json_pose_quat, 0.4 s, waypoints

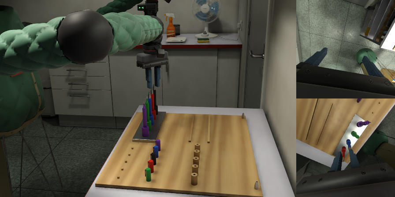R 635 81 186, 0 0 -100, -73 -69 0, 23. L 536 692 320, 0 0 -100, 0 -100 0, 110. Base. Camera 842 -1095 555, -18 92 -34, 98 18 -4
{"right": {"position": [0.635, 0.081, 0.186], "rotation": [0.001, 0.918, -0.396, 0.001], "gripper": 0.023}, "left": {"position": [0.536, 0.692, 0.320], "rotation": [0.000, 1.000, 0.000, 0.000], "gripper": 0.110}, "base": [0.000, 0.000, 0.000]}

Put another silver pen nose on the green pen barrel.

{"right": {"position": [0.718, 0.109, 0.184], "rotation": [0.000, 1.000, -0.015, -0.002]}, "left": {"position": [0.538, 0.692, 0.319]}}
